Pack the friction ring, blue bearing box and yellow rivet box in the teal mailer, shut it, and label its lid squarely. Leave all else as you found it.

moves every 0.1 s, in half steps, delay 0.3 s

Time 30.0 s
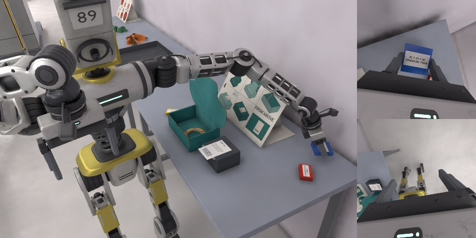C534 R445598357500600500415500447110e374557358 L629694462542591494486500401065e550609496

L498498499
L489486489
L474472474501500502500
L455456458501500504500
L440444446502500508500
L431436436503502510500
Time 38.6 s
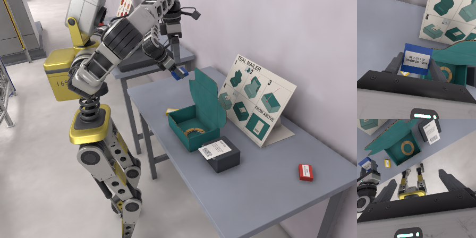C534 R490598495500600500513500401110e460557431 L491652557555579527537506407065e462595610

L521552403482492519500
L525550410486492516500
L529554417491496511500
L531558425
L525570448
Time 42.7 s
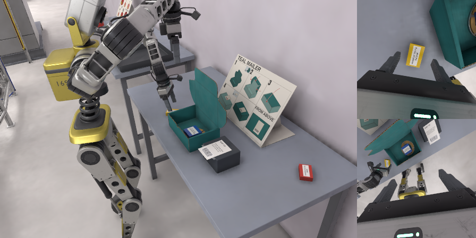C534 R490598495500600500513500401110e460557431 L476698564521598495476500403080e445616630

hold
L500512500500502500500
L501524502
L501528502500502500500
L500524500500502500500
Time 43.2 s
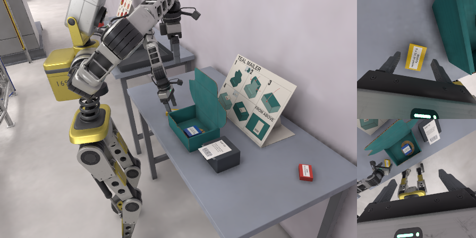C534 R490598495500600500513500401110e460557431 L476701564521598495476500403080e445617630

L500514500
hold
hold
L500500500500500500460
L500500500500500500460
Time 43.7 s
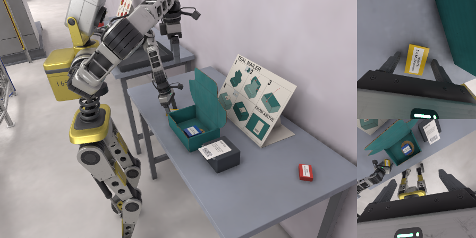C534 R490598495500600500513500401110e460557431 L476707565521598494474500403080e446620629

L500500500500500500460
L500500500500500500480
hold
hold
L500496500
L500486500
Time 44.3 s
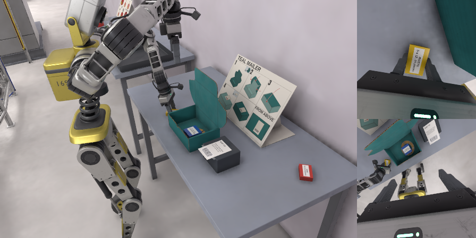C534 R490598495500600500513500401110e460557431 L476707565521598494474500403044e446620629

L500472500
L500458500
L500450500
L500458500
L500472500
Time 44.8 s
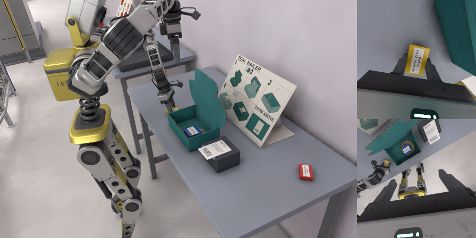C534 R490598495500600500513500401110e460557431 L476701565521598494474500403044e445617630

L500484500
hold
hold
hold
L502482493
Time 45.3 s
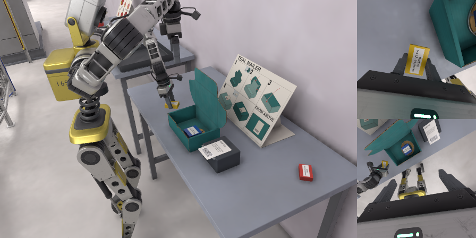C534 R490598495500600500513500401110e460557431 L476694565521598494474500403044e444613631

L507460481
L522444459503494497500e539472469
L534436435504486493500e561472442
L543438422507474488500
L548444417508462483500
L550452410506452486500
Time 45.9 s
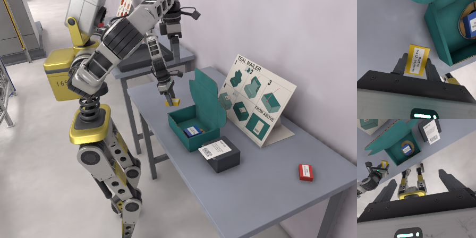C534 R489598495500600500513500401110e460557431 L480685558523597496478502403044e452608625

L550462403501446489500
L547480400492448500500
L542502404484454511500
L534536420485466512500
L524568444488480509500
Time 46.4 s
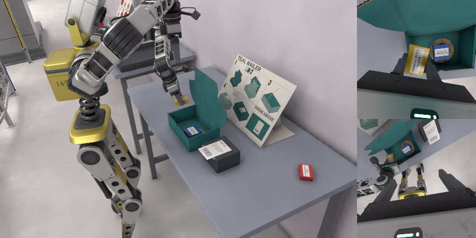C534 R490598495500600500513500401110e460557431 L493672533531594512520506402044e469607594

L512584470
L506586490498500501500
L502572501
L501556502
L498538501
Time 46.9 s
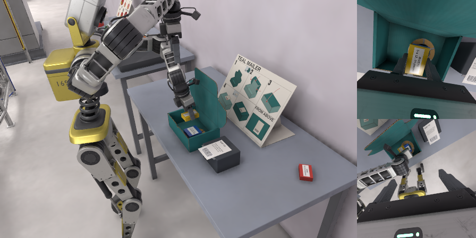C534 R490598495500600500513500401110e460557431 L500686517520598510541500409044e470619579

L498526501
L501512502
hold
hold
L500500500
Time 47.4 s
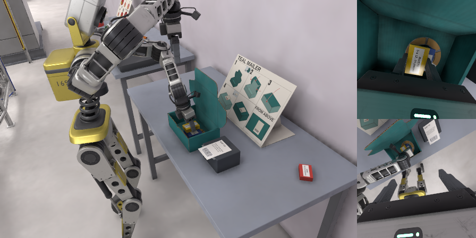C534 R490598495500600500513500401110e460557431 L500698517520598509541500409044e468624578

R501502498500500500494 L500500500500500500519
R511514489499502496500
R523528477497506490490 L500496500
R535540476495512481500 L500478500
R543544482492518471490 L501454502498500501500
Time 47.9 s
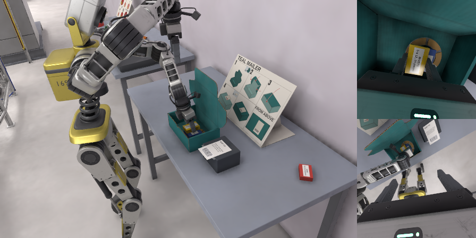C534 R491600494501600500512499401104e460558430 L500698517520598509541500409063e468624578

R546542496492524463500 L495428512494500500500
R549536512495530458489 L488414526487500497497
R549532528501536456500e506480538 L479420551472498495500
R546530541505542459489 L470434572455498494500
R542528555512546470500 L470442587446498498500
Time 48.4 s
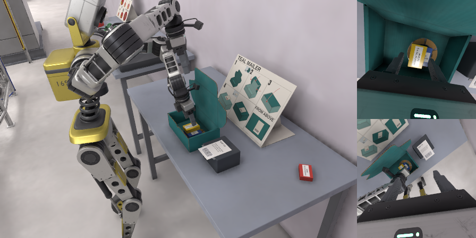C534 R502611491529595491491493401073e460559429 L499683520521598504541495409060e469616587

R540528562519548480490 L471446591443496503497
R536528563525550493500 L475452590443494511500
R528528565529548507492 L480458588443492520500
R521526563528546517500 L488462584446488523500
R516524558526544526496 L495466580451484526500
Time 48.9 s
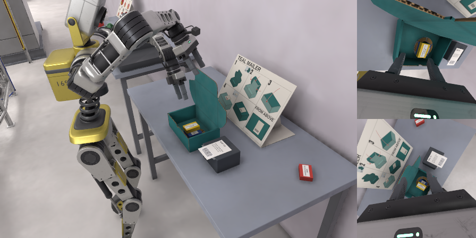C534 R514619506545588485449511415052e467557447 L491667543521588458545453424057e446615630

R511520555525540531500 L500472577455480531500
R507520550521536532500 L503476574458478536497
R505518540517530531500 L508478568461474538500
R504516530513522525500 L515482562463470539500
R501516520509516518500 L520488557467468540500
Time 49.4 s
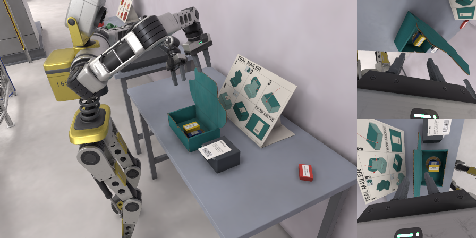C534 R518625522517598494416511446040e476566461 L489658565511565425570441459054e422616644

R500514515506510513500 L524492551469466539500
L528498548473462538500
L532502543475460538497
L538506533476460535500
L544514523480460534500
